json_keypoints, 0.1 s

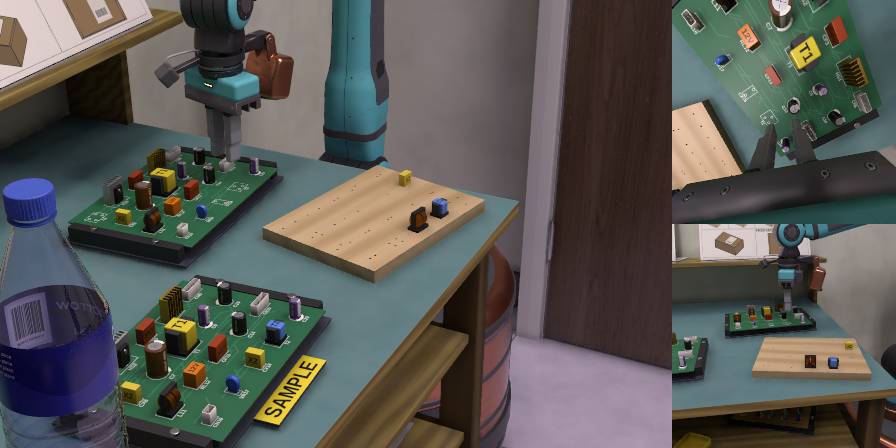R 534 106 922, 1 0 -100, -13 -99 0, 22. Camera 1655 1109 1582, -72 -52 -46, -58 82 -2
{"arm": {"points": [533.0, 106.6, 1042.1, 537.1, 127.1, 922.0, 531.6, 85.4, 922.1]}}

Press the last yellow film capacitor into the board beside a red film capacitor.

{"arm": {"points": [496.6, 156.7, 1047.0, 500.0, 175.8, 926.9, 495.8, 136.9, 927.0]}}
